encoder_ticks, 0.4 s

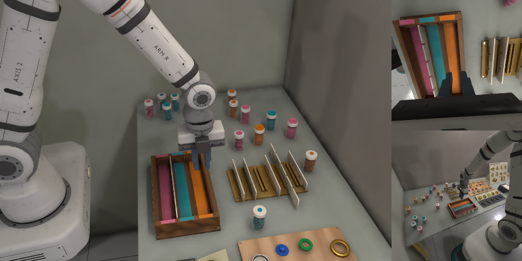R joints -1 21 126 0 33 -85, 474 8 92, 0 0 -100, 100 -8 0, 18. Torso joints 464. Base. Camera 347 -622 704, 14 78 -61, 97 -22 -5
2038,2290,3478,2053,2424,1084,18,464,0,0,2048

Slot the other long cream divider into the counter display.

2050,2408,3262,2049,2518,1075,18,464,0,0,2048
